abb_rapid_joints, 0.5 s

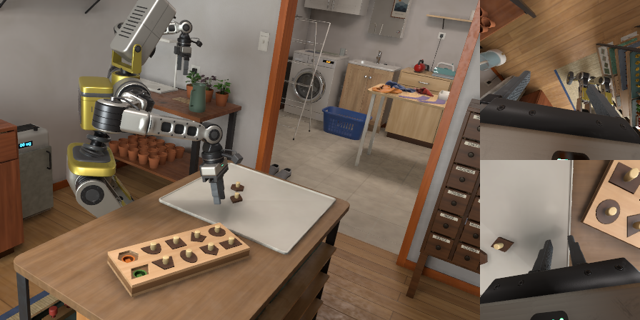R joints 70 120 -77 121 -94 70 43, 255 -536 87, 20 -16 -97, -62 -78 0, 30. L joints -11 120 24 89 120 -100 11, 377 437 289, 0 0 -100, 0 -100 0, 110. Torso joints 331. Base. Camera -205 -1641 690, 39 84 -36, 92 -37 13
T_ROB_R: MoveAbsJ [69.8,119.7,-77.4,120.7,-94.4,69.5,42.6], vmax, fine, tool0;
T_ROB_R: g_MoveTo 30.3;
T_ROB_L: MoveAbsJ [-10.8,120.5,23.8,89.1,120.2,-100.2,11.1], vmax, fine, tool0;
T_ROB_L: g_MoveTo 110.0;
Set_torso [330.8];
Set_base [0.0,0.0,0.0];

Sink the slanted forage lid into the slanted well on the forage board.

T_ROB_R: MoveAbsJ [66.0,92.5,-66.8,122.8,-104.6,86.8,82.5], vmax, fine, tool0;
T_ROB_L: MoveAbsJ [-10.7,120.4,23.7,89.1,120.2,-100.3,11.1], vmax, fine, tool0;
